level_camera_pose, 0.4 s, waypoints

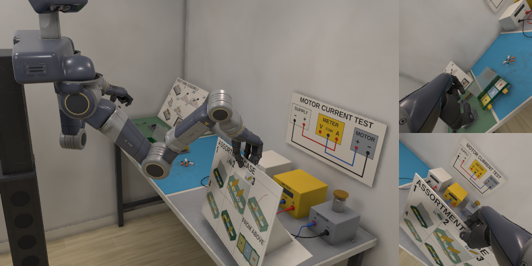R 155 484 994, 2 100 1, 81 -2 58, 0, tips 16 42 124, 20 55 126, 4 51 124, -13 48 121, -27 49 109. L -354 548 1698, 14 94 31, -89 26 -38, 12, tips 17 -28 106, 17 -66 108, 6 -43 74, -10 -41 66, -22 -39 59. Base. Camera 811, 2 36 93, 100 -4 0
R539621499502600501581498558000t500500500i500500500m500500500r500500500l500500500 L412637675514594531411526462012t500500500i500500500m500500500r500500500l500500500 B500500500

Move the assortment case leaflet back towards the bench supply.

R527621539502600500582498557000t502534481i499475487m501493497r502495498 L411637675514594531411526462013t500501501i500499500l500499499
